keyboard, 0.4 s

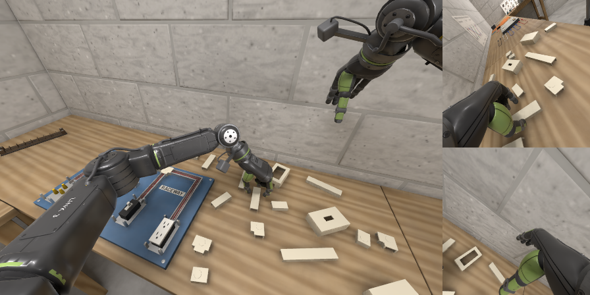R 294 180 412, 0 100 1, 34 0 94, 96, tips 15 -12 123, 21 106 124, 4 106 125, -13 107 122, -28 104 102. L 117 448 357, 4 100 -1, -96 4 29, 23, tips 15 -21 125, 15 -73 126, 6 -44 74, -10 -40 66, -21 -39 60. Base. Camera 492, 0 60 80, 100 0 0

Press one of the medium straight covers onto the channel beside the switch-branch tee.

L> a1 w1
